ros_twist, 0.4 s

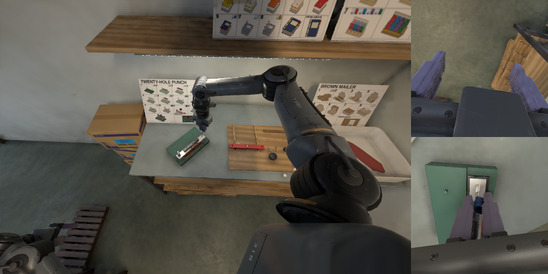R 486 -440 146, 0 0 -100, -100 -8 0, 14. L 604 303 151, 0 0 -100, 58 -82 0, 94. Base. Camera 200 -57 811, 31 -44 -85, -82 -57 0

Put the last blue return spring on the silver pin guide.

right_twist: {linear: {x: 0.006, y: 0.010, z: 0.002}, angular: {x: 0.00, y: 0.00, z: 0.00}}
right_gripper: {position: 0.000}
left_twist: {linear: {x: 0.000, y: 0.000, z: 0.000}, angular: {x: 0.00, y: 0.00, z: 0.00}}
left_gripper: {position: 0.094}
cmd_vel: {linear: {x: 0.000, y: 0.000}, angular: {z: 0.000}}
